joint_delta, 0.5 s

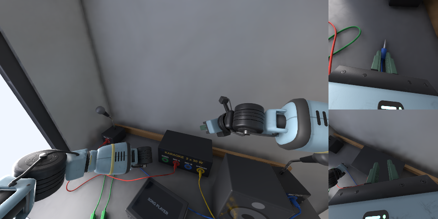R joints 131 51 -105 114 -121 53 58, 601 -192 1051, 70 22 -68, 32 -95 3, 24. L joints 100 18 -106 78 -137 87 121, 613 191 796, 43 49 -75, 75 -66 0, 14. Torso joints 427. Base. Camera 193 0 1364, 88 0 -48, 0 -100 0

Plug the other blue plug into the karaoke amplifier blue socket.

R503501501500502501499500 L561472526591554600518486 T499 B500500500
